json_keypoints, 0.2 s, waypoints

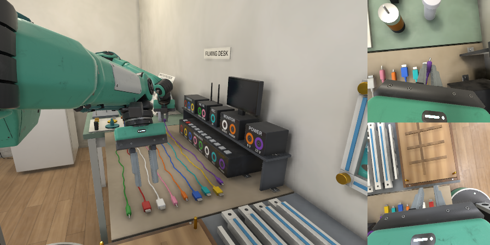R 433 -379 137, 1 -43 -91, -100 -2 -1, 27. L 670 314 64, 12 41 -90, 96 -27 0, 12. Camera 360 -805 400, 34 89 -29, 94 -35 1
{"right": {"points": [431.6, -328.2, 245.2, 456.5, -378.8, 136.7, 409.9, -379.6, 136.4]}, "left": {"points": [655.7, 264.4, 172.7, 685.2, 309.4, 64.3, 654.7, 318.0, 64.2]}}

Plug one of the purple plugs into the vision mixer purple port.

{"right": {"points": [432.0, -328.7, 245.3, 456.9, -378.6, 136.5, 410.3, -379.7, 136.3]}, "left": {"points": [627.2, 253.9, 203.5, 662.6, 291.5, 94.7, 645.8, 302.2, 94.7]}}
